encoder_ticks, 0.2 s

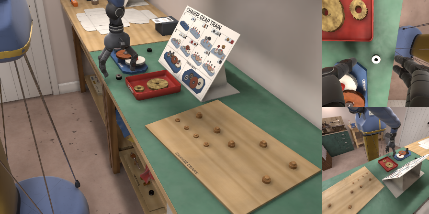R joints 99 9 -122 123 -59 -9 14, 499 52 909, 0 1 -100, -100 -9 0, 102, tips 0 -63 177, 15 62 178, -15 61 178. Torso joints 820. Base. Camera 317 -1288 1571, 23 81 -54, 96 -27 1
3170,2147,656,3449,1378,1945,2209,102,0,-63,177,15,62,178,-15,61,178,820,0,0,2048

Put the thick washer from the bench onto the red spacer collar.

3157,2148,649,3441,1383,1932,2200,80,0,-52,177,15,50,178,-15,48,178,820,0,0,2048
